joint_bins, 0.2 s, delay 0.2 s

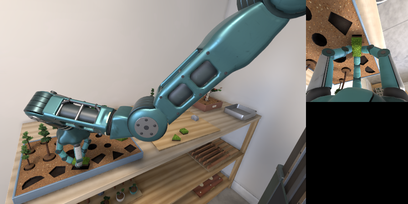R joints -27 29 67 -40 -106 -80, 503 141 68, 0 0 -100, -16 99 0, 23, tips 0 -22 152, 17 10 151, -16 9 151. Torso joints 811. Base. Camera 94 365 477, 46 -81 -37, -84 -53 10

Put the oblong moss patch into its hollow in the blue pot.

128 128 121 129 134 131 15 128 128 128 128 128 128 128 128 128 128 128 128 128
